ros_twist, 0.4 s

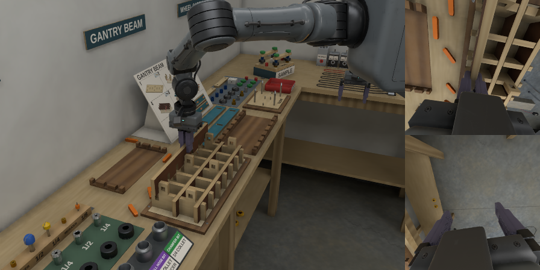R 533 -196 930, 0 0 -100, -43 -90 0, 94. L 170 602 966, 0 1 -100, -55 -83 0, 11. Base. Camera -872 726 1551, 88 -15 -46, -17 -98 -1

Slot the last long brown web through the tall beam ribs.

right_twist: {linear: {x: 0.000, y: 0.000, z: 0.000}, angular: {x: 0.00, y: 0.00, z: 0.00}}
right_gripper: {position: 0.094}
left_twist: {linear: {x: -0.003, y: 0.004, z: -0.052}, angular: {x: 0.02, y: 0.05, z: 0.00}}
left_gripper: {position: 0.000}
cmd_vel: {linear: {x: 0.000, y: 0.000}, angular: {z: 0.000}}
